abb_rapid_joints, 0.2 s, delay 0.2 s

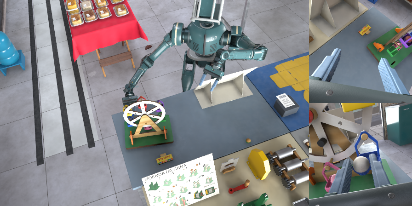R joints 34 43 -13 59 -57 33 -81, 679 -443 156, 94 35 -6, 35 -94 0, 32. L joints 112 27 -82 82 -97 69 32, 608 51 424, 65 -34 -68, -46 -89 0, 68. Torso joints 334. Base. Camera 1655 69 1631, -58 -20 -79, -21 97 -9
T_ROB_R: MoveAbsJ [33.8,43.4,-13.4,59.1,-56.6,32.8,-80.7], vmax, fine, tool0;
T_ROB_R: g_MoveTo 31.7;
T_ROB_L: MoveAbsJ [112.0,27.3,-82.4,82.1,-96.6,68.8,32.2], vmax, fine, tool0;
T_ROB_L: g_MoveTo 67.8;
Set_torso [334.0];
Set_base [0.0,0.0,0.0];

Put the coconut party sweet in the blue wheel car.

T_ROB_R: MoveAbsJ [36.2,42.4,-13.6,56.1,-57.2,31.8,-81.2], vmax, fine, tool0;
T_ROB_R: g_MoveTo 30.5;
Set_base [0.1,-0.1,0.0];
